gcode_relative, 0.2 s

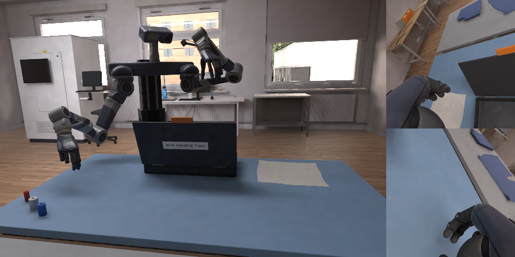R 433 -496 94, -1 1 -100, 98 18 -1, 25, tips 15 27 124, 24 67 125, 7 67 125, -10 40 66, -22 39 60. L 466 135 444, 0 0 -100, -100 0 0, 96, tips 15 12 123, 21 -106 124, 4 -106 125, -13 -107 122, -28 -104 102. Base. Camera 1601 -458 470, -89 40 -21, 41 91 -3

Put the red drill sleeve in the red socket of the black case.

T1 G91 G1 X15.5 Y-44.5 Z-0.5 A-0.1 B0.0 C-8.3 S25.3
T2 G91 G1 X0.1 Y-0.3 Z0.0
